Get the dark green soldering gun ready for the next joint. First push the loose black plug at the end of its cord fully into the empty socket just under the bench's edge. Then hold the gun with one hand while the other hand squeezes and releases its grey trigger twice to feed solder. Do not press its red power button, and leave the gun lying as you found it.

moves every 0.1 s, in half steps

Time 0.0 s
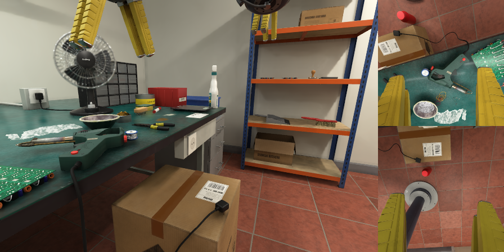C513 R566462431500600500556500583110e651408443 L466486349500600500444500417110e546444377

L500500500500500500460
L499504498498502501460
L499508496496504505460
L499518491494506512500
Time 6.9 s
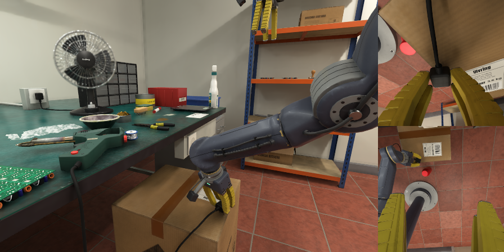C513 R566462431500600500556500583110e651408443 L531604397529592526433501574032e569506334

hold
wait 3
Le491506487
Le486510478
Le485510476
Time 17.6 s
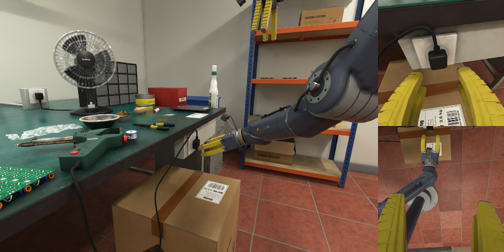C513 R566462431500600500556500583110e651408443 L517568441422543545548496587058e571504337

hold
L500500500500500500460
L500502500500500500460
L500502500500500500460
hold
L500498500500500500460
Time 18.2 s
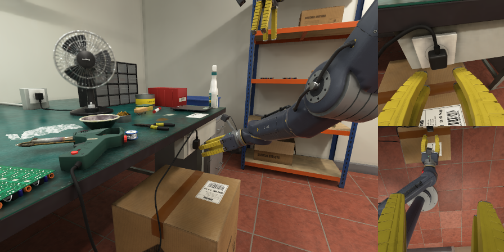C513 R566462431500600500556500583110e651408443 L517569441422543545548496587037e571504338

L500500500500500500462
L500500500
hold
hold
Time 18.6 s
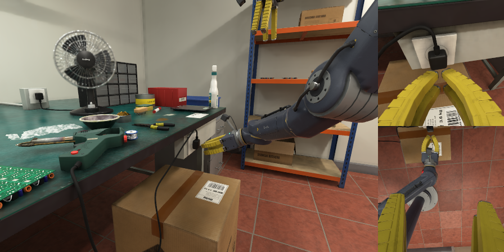C513 R566462431500600500556500583110e651408443 L517568441422543545548496587003e571504338

hold
L498500501
hold
L497500502
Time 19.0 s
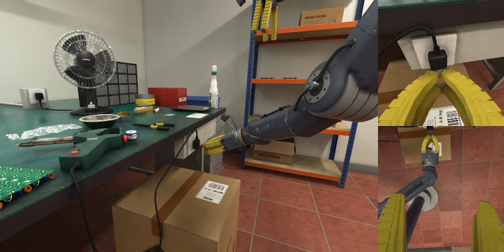C513 R566462431500600500556500583110e651408443 L517568441422543545548496587003e571503338

L496500501
L494500502
L494502502
L489500505
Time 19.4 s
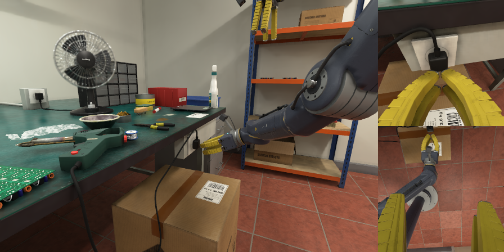C513 R566462431500600500556500583110e651408443 L516569442422543545548496587003e570503339

L483500507
L479500508
L479502508
L480502510
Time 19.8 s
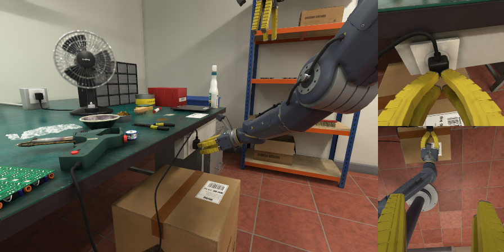C513 R566462431500600500556500583110e651408443 L513569443422543545548496587002e569500342

L474504512
L472504513
L471502511
L471502511
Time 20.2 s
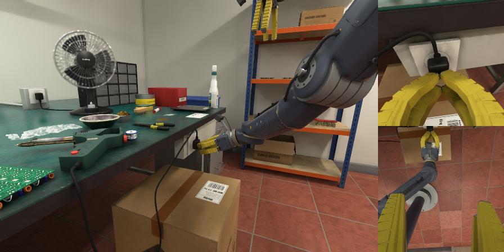C513 R566462431500600500556500583110e651408443 L512569444422542545548495588000e568498345

hold
hold
hold
L480500507
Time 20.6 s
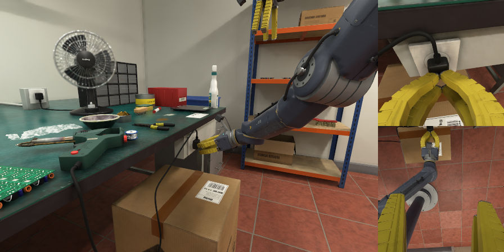C513 R566462431500600500556500583110e651408443 L512569444421542545548495588000e568498346

L488500504
L499498498
L508494494499502498500
L510488493502502503500
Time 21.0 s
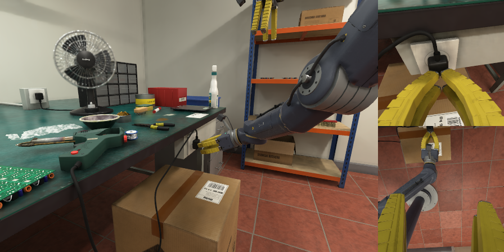C513 R566462431500600500556500583110e651408443 L514568443422542546548496587002e569501342

L508482494504502509500
L502482499505502511500
L498488501
Le491498501
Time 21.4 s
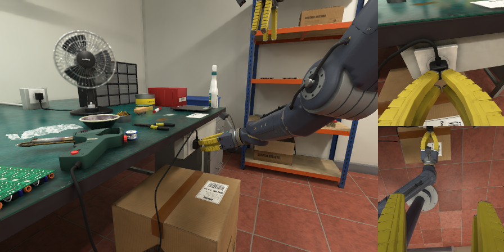C513 R566462431500600500556500583110e651408443 L514565442420536548550496587003e569503339

hold
hold
R500500500 L497498502501500502500
L492496503
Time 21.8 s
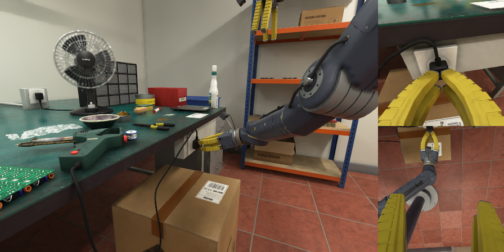C513 R566462431500600500556500583110e651408443 L514565443420535548550496587003e569502339

L488496504502500503500
L484496505
L480498510
L475498511
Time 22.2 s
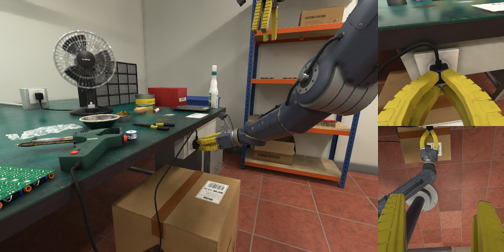C513 R566462431500600500556500583110e651408443 L512565443419534548549496587001e568501341

L471498514498500501500
L465498516
L460498520
L455496520
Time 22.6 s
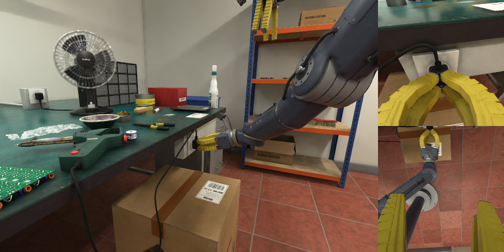C513 R566462431500600500556500583110e651408443 L510565445418533547549496587000e568498345

L454496519
L457494516
hold
hold
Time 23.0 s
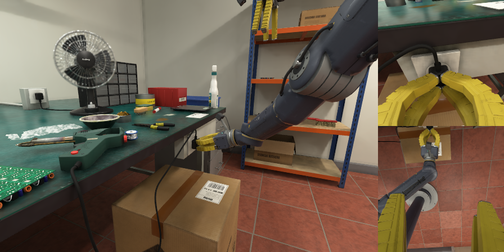C513 R566462431500600500556500583110e651408443 L509566445418533547549497587000e567495349

hold
L470492510
L479492505500500497540
L494490499500500497540
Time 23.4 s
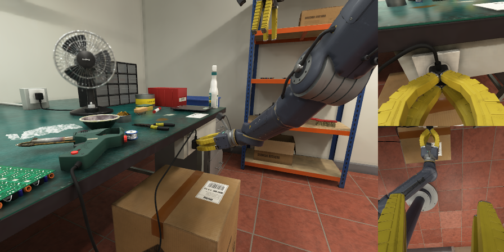C513 R566462431500600500556500583110e651408443 L510565444418533547549496587000e567497347

L511490492499502498540
L530486483499502498540
L543486474499500498540
L544488475502500499540
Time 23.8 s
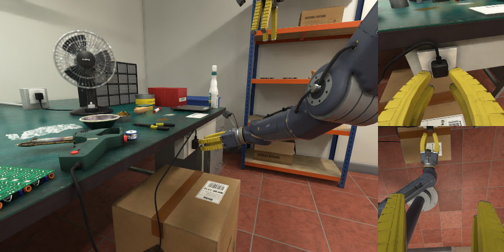C513 R566462431500600500556500583110e651408443 L517562440419534547549496587036e570505336

R500500500 L533488481500500500528
L517492490500500500500e503510480
hold
hold
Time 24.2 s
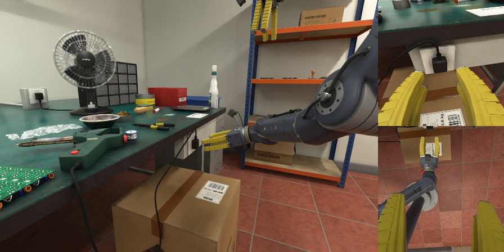C513 R566462431500600500556500583110e651408443 L520561439419534547549496587058e572508331

hold
R500500500
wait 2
L501496492502496499500
L506490481505492496500
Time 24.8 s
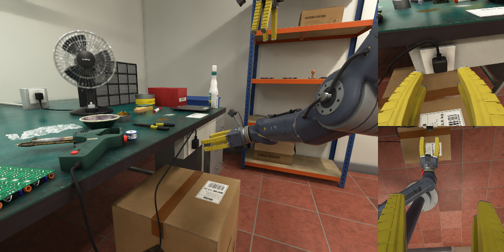C513 R566462431500600500556500583110e651408443 L520561438419534547548495587058e572508330

L508478464507488492500
L509470449510482490500
L508460432515476487500
L506454424517472485500
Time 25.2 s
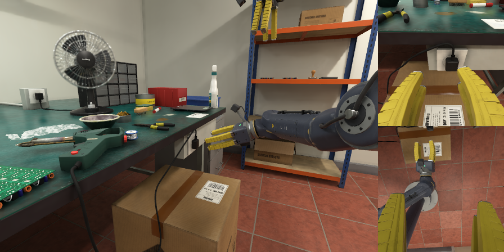C513 R566462431500600500556500583110e651408443 L522554428416538539536485592058e577513320

L498448420517470485500
L491448420515468484500
L482446421514468485500e529510469
L477444421514466485500
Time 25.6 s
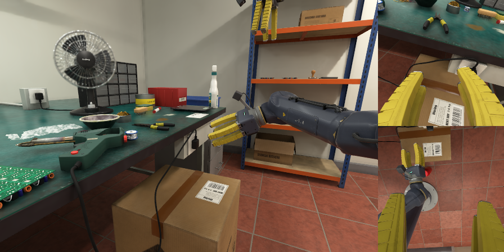C513 R566462431500600500556500583110e651408443 L521543411414545526513471595058e585517310

L468444419514466485500
L462444421511466485500e506502488
L456444423509466486500e485502496
L450444425509466486500e489498508
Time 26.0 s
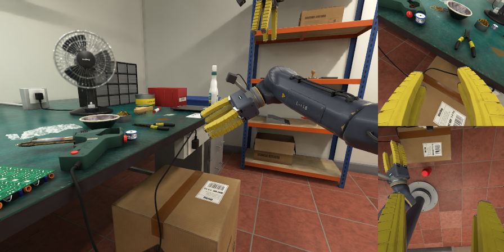C513 R566462431500600500556500583110e651408443 L513531393416553510487463592058e586518307

L447446427509466486500
L442448431508464484500e496490532
L438450432507464485500e466490532
L436450433507464485500e459488535
